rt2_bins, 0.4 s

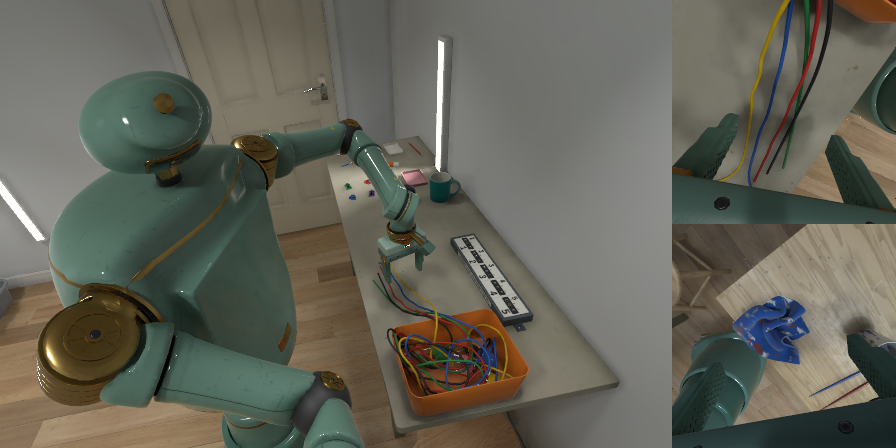R 387 -417 207, 0 0 -100, 0 -100 0, 110. L 358 285 141, 0 0 -100, -80 -59 -1, 80. Base. Camera 453 -424 839, -28 76 -59, 96 24 -14

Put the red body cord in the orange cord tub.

0 128 128 128 128 128 128 0 114 153 95 128 128 128 69 128 128 128
